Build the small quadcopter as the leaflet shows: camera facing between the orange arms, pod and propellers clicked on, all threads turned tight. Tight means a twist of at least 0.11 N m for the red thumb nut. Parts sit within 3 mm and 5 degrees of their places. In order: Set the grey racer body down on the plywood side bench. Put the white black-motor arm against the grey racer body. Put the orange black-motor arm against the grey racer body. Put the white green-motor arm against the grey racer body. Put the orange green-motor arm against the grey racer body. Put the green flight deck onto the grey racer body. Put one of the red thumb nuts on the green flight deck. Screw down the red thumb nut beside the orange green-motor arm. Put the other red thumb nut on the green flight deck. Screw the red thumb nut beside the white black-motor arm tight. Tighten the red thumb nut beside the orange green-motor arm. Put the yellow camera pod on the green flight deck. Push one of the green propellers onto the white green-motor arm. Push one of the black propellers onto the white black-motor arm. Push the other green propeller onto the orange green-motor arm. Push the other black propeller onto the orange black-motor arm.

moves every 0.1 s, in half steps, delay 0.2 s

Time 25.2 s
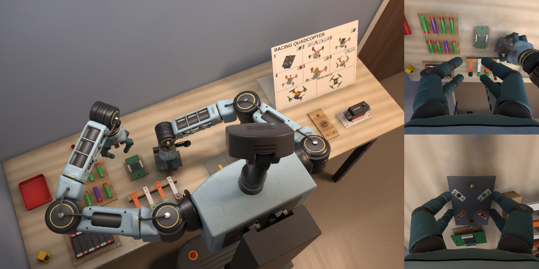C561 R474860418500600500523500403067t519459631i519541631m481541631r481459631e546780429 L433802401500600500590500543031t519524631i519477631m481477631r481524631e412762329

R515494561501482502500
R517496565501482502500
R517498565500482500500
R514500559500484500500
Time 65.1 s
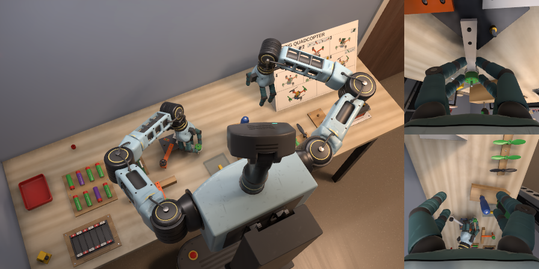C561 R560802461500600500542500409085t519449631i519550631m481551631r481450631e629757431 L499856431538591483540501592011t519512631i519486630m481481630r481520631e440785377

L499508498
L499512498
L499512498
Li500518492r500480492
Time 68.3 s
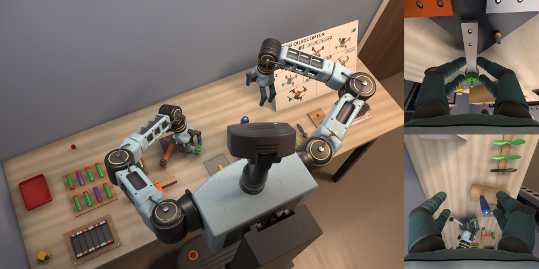C561 R560802461500600500542500409085t519449631i519550631m481551631r481450631e629757431 L499859431540590483539500592017t519516631i519483630m481478631r481523631e441787376

Lm500502500r500498500
hold
Lt500499500m500502500r500497500
hold
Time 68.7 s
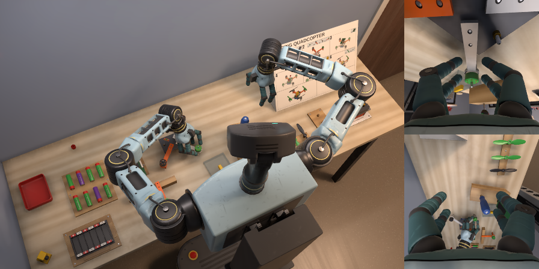C561 R560802461500600500542500409085t519449631i519550631m481551631r481450631e629757431 L499859431540590483539500592032t519524631i519476631m481476631r481524631e441787376

hold
L498480496
L498460496
L499434498
L497420493500502500500e480456500
L486414471500510500500e469456489
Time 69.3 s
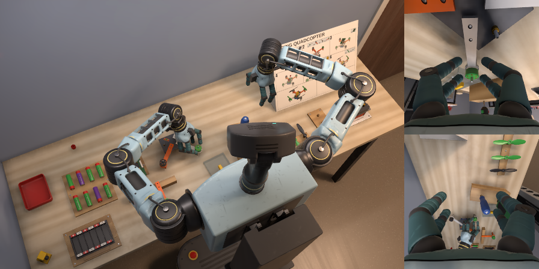C561 R560802461500600500542500409085t519449631i519550631m481551631r481450631e629757431 L499852431540590483539500592032t519524631i519476631m481476631r481524631e439784376

L473418446500520500500e455456471
L456436417501532502500
L448454398501540502500
L442472385501544502500
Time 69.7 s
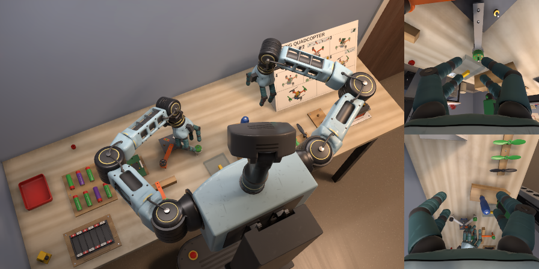C561 R560802461500600500542500409085t519449631i519550631m481551631r481450631e629757431 L495840424538590480547500588032t519524631i519476631m481476631r481524631e432777372

L441484382501546502500
L438494381501546502500
L439502382501548502500
L441510382499548503500
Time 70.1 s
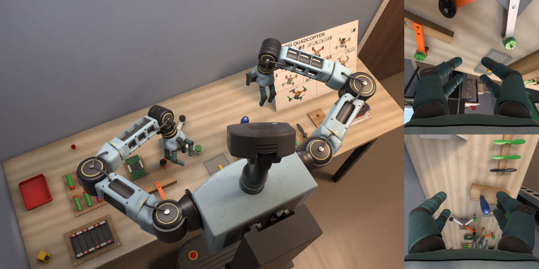C561 R559802461500600500542500409085t519449631i519550631m481551631r481450631e629757431 L485836405531591473567499574032t519524631i519476631m481476631r481524631e422774360

L442518384499546503500
L444532389499544503500
L451544399501540502500
L464554426500530500500
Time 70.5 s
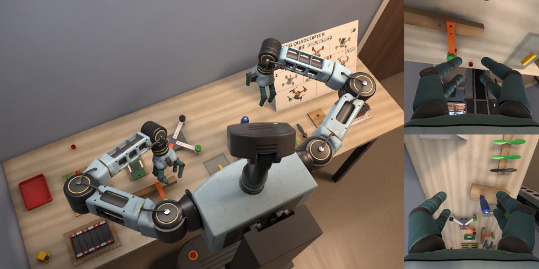C561 R559802461500600500542500409085t519449631i519550631m481551631r481450631e629757431 L475839386522592468584499554032t519524631i519476631m481476631r481524631e416773346

L479554455500518500500
L491538478
L496520491
hold
